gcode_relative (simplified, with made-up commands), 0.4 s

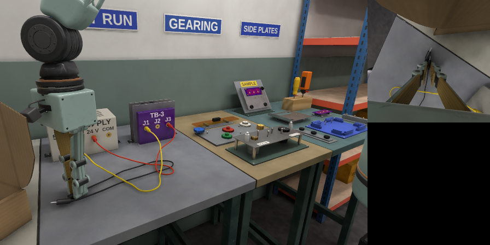R 822 -414 26, 0 1 -100, 41 -91 -1, 11. Base. Camera 841 133 355, -48 -82 -31, -86 50 1

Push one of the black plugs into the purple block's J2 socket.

G91 G1 X-2.7 Y-1.6 Z12.2 A-0.2 B0.3 C-2.7 S0.0
